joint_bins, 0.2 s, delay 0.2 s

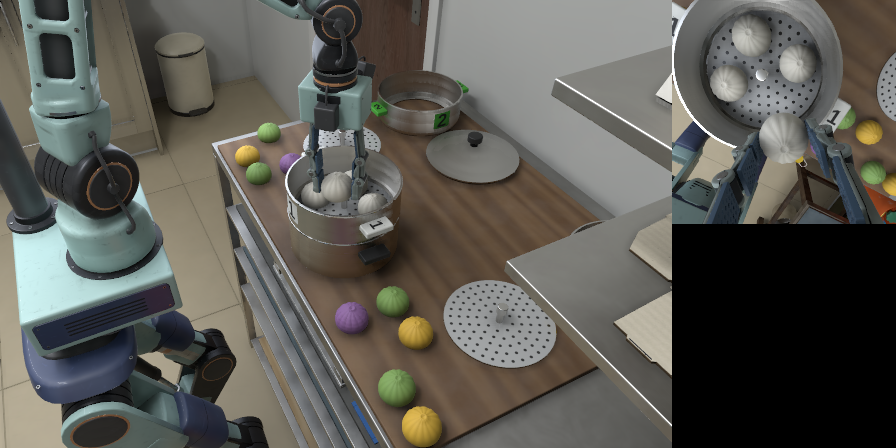R joints -27 5 -41 120 3 57 -61, 390 -80 215, 0 -1 -100, 71 -70 1, 53. Torso joints 345. Base. Camera 71 -755 789, 32 68 -67, 90 -43 -1

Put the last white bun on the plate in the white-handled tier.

125 145 122 137 147 108 111 98 128 128 128 128
